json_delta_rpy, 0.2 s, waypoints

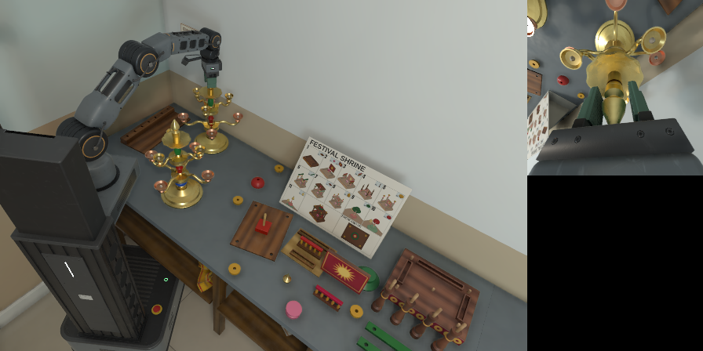R 568 -309 1099, 0 0 -100, 91 41 0, 40. Base. Camera -755 -570 1879, 71 -1 -70, 8 -99 9

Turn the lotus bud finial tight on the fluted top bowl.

{"arm": {"position": {"x": 0.0, "y": 0.1, "z": 0.1}, "rotation": {"roll": 0.0, "pitch": 0.0, "yaw": 28.0}}}
